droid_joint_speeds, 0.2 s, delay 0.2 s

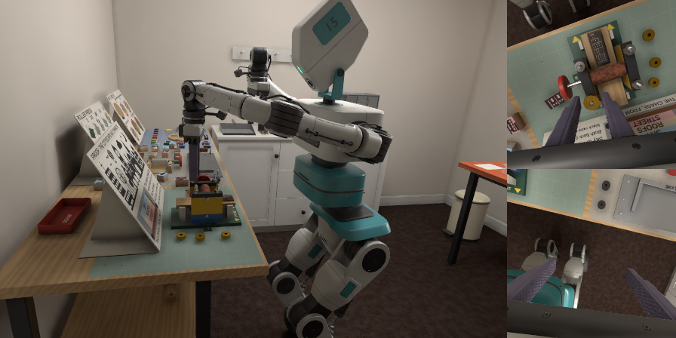R joints 138 57 -90 125 -44 106 -105, 261 -217 1082, 0 0 -100, 0 -100 0, 128. L joints 106 9 -93 62 104 -97 -141, 539 42 972, 0 0 -100, 25 97 0, 40. Torso joints 283. Base. Camera 676 1054 1327, -30 -90 -31, -95 29 5

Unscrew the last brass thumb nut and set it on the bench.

[0.00, 0.00, 0.00, 0.00, 0.00, 0.00, 0.00, 0.00, -0.01, 0.00, 0.03, 0.00, -0.02, -0.02, -0.27, 1.00, 0.000, 0.000, 0.000, 0.00]
